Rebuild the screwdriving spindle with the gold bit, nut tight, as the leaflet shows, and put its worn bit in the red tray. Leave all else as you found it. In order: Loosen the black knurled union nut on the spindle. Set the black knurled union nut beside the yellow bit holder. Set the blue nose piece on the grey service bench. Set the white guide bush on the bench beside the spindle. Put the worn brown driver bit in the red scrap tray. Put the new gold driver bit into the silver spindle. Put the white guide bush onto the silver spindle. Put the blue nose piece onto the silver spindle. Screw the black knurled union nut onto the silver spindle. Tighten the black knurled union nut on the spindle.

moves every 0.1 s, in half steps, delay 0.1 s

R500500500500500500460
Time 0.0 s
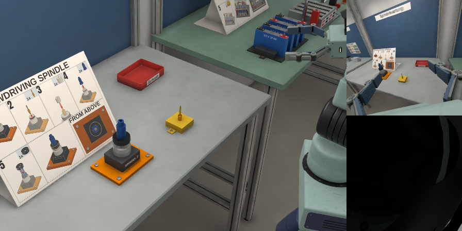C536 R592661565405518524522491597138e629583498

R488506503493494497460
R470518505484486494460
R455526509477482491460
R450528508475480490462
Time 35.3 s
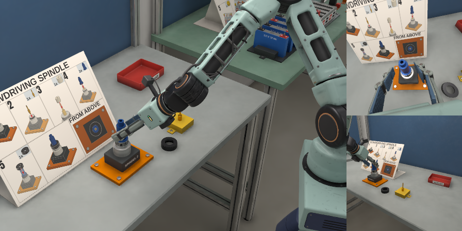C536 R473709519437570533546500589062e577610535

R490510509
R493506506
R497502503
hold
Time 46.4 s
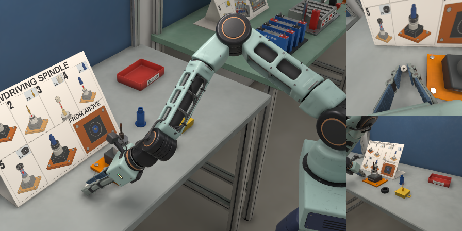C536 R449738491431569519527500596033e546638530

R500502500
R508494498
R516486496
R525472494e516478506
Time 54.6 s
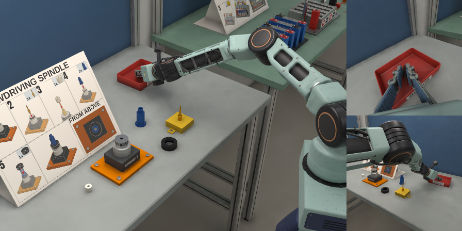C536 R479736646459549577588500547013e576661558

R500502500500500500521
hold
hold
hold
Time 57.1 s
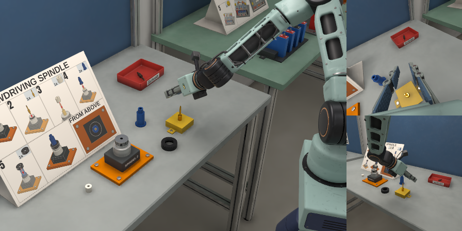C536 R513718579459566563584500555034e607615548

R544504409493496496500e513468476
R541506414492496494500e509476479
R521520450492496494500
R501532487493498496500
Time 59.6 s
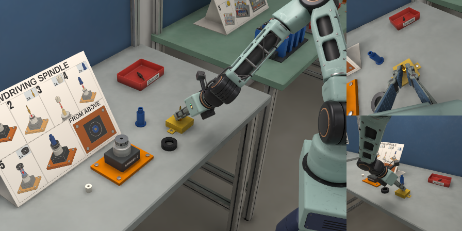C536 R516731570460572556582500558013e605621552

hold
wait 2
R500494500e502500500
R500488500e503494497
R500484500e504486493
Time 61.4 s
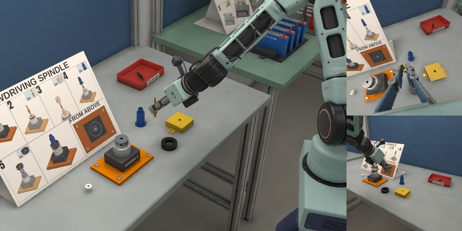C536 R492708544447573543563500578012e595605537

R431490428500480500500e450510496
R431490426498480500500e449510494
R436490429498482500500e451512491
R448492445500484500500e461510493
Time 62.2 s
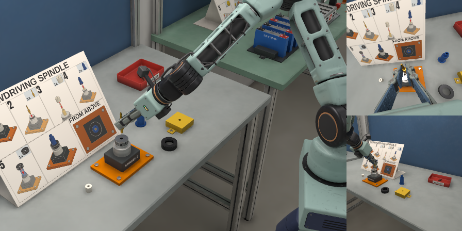C536 R472705522440573532547500588012e580608535

hold
hold
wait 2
R498508490
R498516482
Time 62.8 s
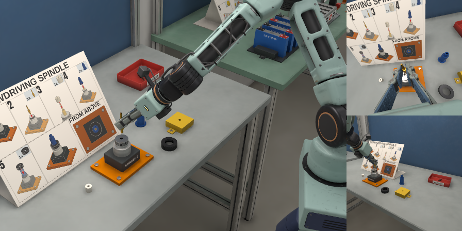C536 R472705522440573532547500588012e579608535

R499518488
R499512496
R500508500
R500506500500498498500
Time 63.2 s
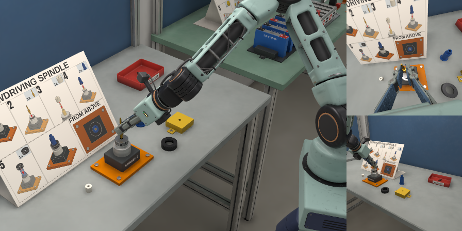C536 R471708520440573532547500588012e577610535

R500506500
R500508502
hold
hold
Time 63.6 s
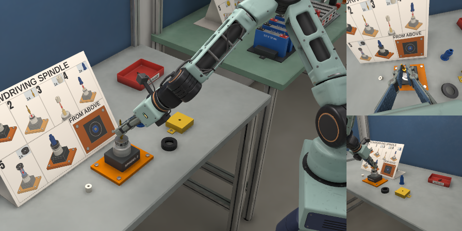C536 R471710520440574531546500589012e576611535

hold
R500506500
R500514500
R500516500
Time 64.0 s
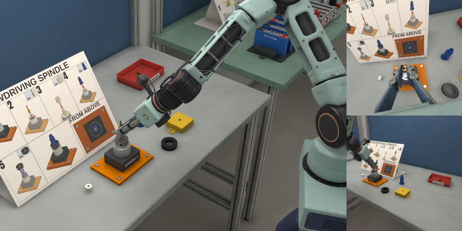C536 R471711520440574531546500589012e576612536

R500514498
hold
hold
R500508500500500498527
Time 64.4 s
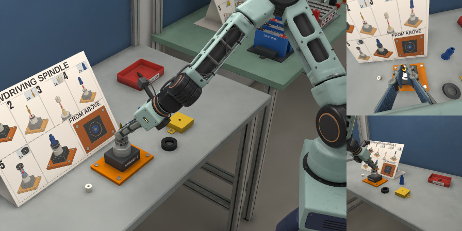C536 R471712520440573532546500589012e575612536

hold
hold
hold
hold
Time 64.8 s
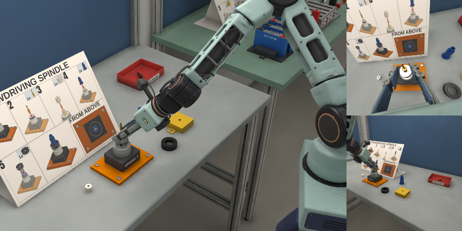C536 R471713520440574532547499589039e574613536

hold
R501498498
R507490496e509496502
R515482492
R524472488
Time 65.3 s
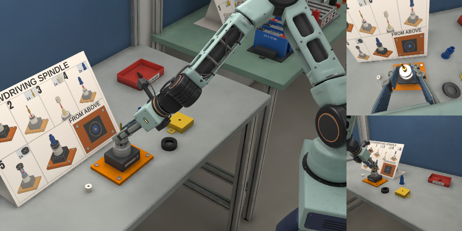C536 R472712520440574532546500589040e576611536

R528462481
R531462466500496502500
R525470451500492502500
R507492435500490502500e491494488
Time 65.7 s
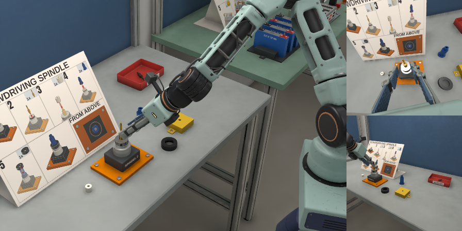C536 R479705514439573531545500590040e582603531

R486518425500490502500e454520497
R467542432500490502500e430540500
R456554443500490502500e420554503
R452560452500490502500e422560502
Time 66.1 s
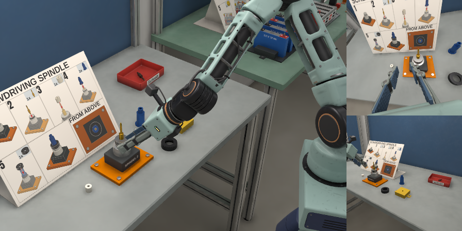C536 R474710499435572526538500593040e569611531

R449562459500488502500e428564501
R447562465501488504500e436564499
R448558473501490504500e444562497
R457548485500492502500e461552499
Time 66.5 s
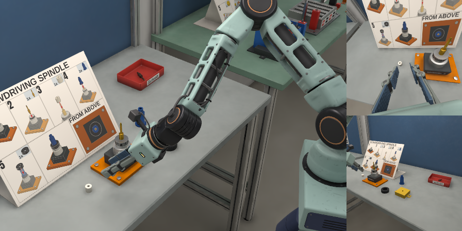C536 R463723490432570521530500595040e554625530

R470532497500494502500
R484516502
hold
hold
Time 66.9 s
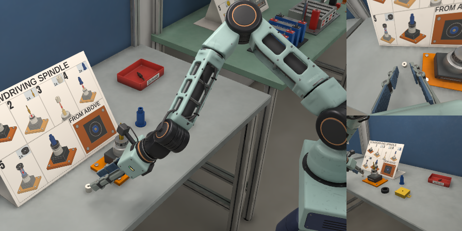C536 R457729489431570520527500596040e551630530

hold
R486514503
R475528506
R469534509
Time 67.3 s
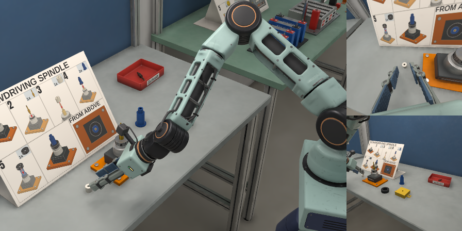C536 R455731489431569519527500596040e549633530

R471532509
R477524506
R487514505
R494504501e497512503
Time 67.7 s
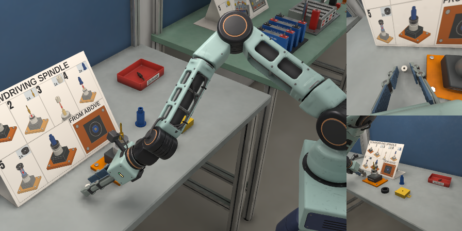C536 R449737491431570519527500596040e546637529

hold
R500500500
hold
R500500500500500500460
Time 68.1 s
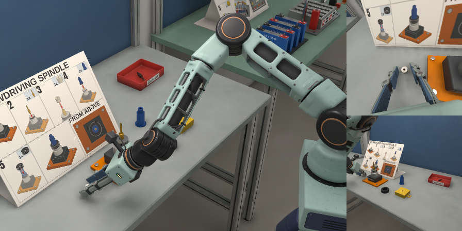C536 R449737491431569519527500596040e546638530

hold
hold
hold
hold
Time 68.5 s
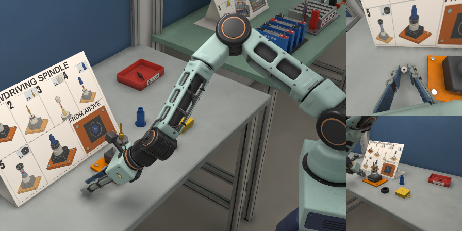C536 R449737491431569519527500596018e546638530

hold
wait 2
R500492500
R500482500
R502468500
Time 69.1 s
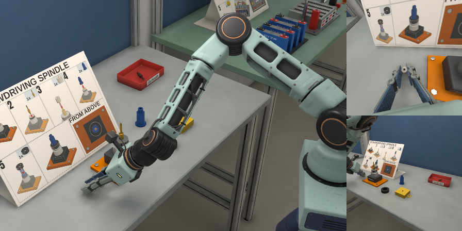C536 R449736491431569519527500596017e546637529

R500454502
R503442514500504500500e525458500
R506434527500508500500e532454503
R512430542500510500500e542446504
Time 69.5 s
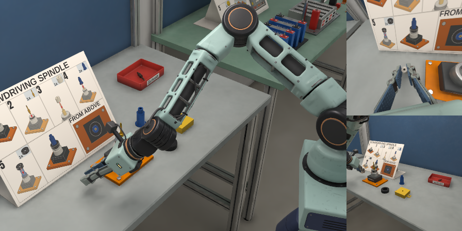C536 R450725493431569521529500596017e551627529

R516426552500510500500e551442506
R518428559500510498500e557444505
R519430563500510498500e558446503
R525432562500510500500e560448500
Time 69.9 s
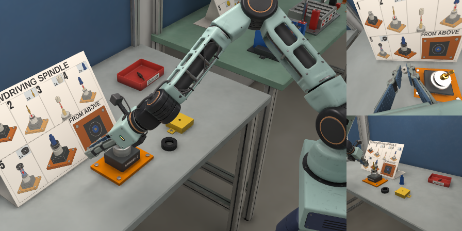C536 R454709505433570526536500593017e564615530

R533438562500512500500e562450500
R549448560500512500500e567454498
R558462554500510500500
R555478540500508500500
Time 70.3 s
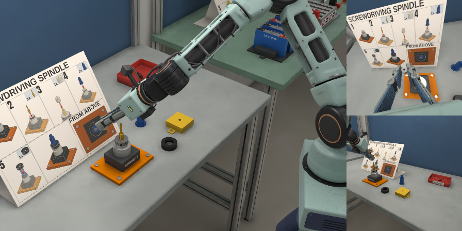C536 R463697518435570531543500590017e579604530

R540492523500506498500
R521500511
hold
R500502500500502500500
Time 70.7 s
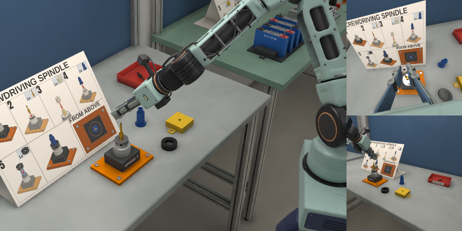C536 R470695522437570533546500589017e584601529

hold
hold
hold
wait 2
R504506491
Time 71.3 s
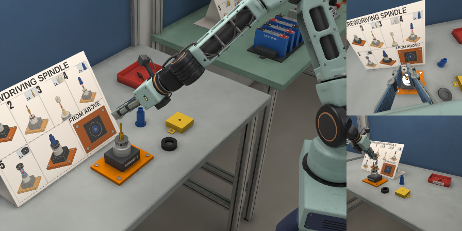C536 R470695522437570533547500588017e583601529

R508512484
R505514488
R501512496
R500508498
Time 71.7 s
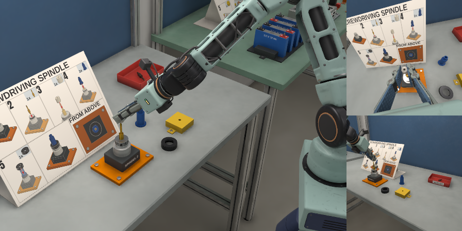C536 R471698520437570533547500588017e582602529

R500506500
R500508500
R500508500
hold
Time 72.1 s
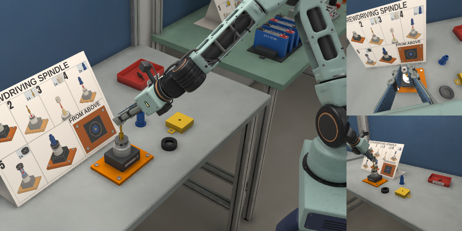C536 R471699520437570533547500588017e581603530

hold
R500500500
hold
R500502500
R500514500e493512512
R502528500e485520516
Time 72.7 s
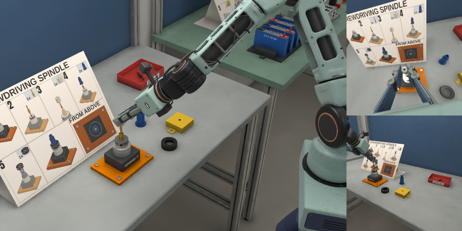C536 R471700520437570533547500588017e580604531

R502534500e483522514
R501532498e484522512
R500526498e486518510
R500518500e491512506
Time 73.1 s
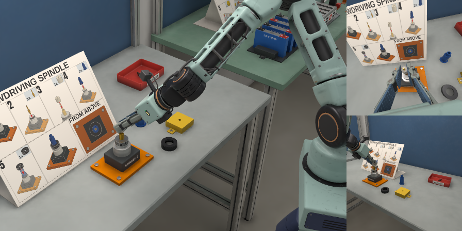C536 R472707520437570533547500588017e577609534

Re497506503
hold
R500504500500500498500
hold
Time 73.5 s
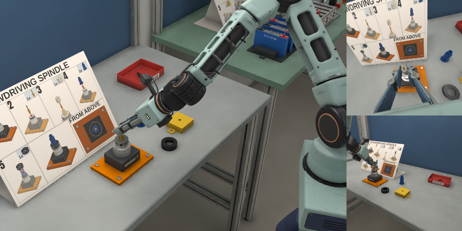C536 R471708520437570533547500588017e577609534

hold
R500504502500500498533
hold
hold
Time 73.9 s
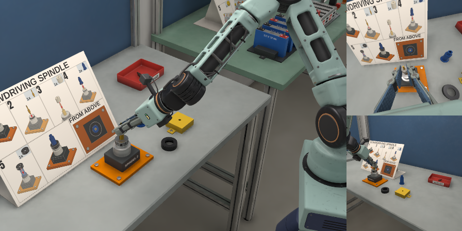C536 R472708520437570533547500588024e577609534

hold
R500500498
hold
R502498500
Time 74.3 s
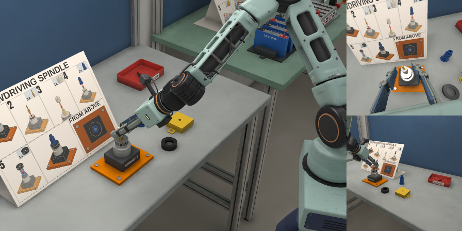C536 R471709520437570533547500588050e576609534

R507492496
R515482492
R524472488
R534464488
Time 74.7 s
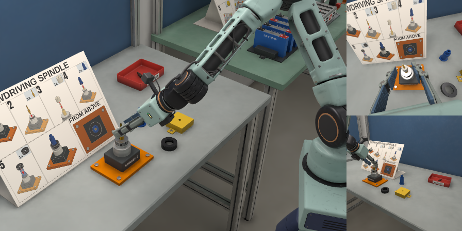C536 R475705518437570533547500588050e580605531

R547464499500506500500e546462479
R560472521500512500500e553464481
R560492552500516500500e552476492
R551512574500516500500e543494508
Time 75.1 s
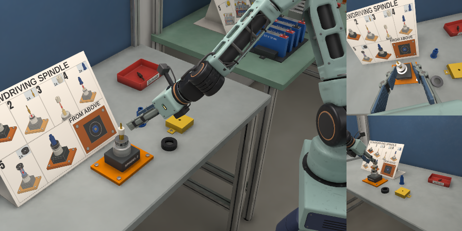C536 R487699523440570538553500585050e591598528

R535530586500516500500e525516527
R524540591500516500500e510530541
R514548593500516500500e499540546
R507550589502516500500e492544545
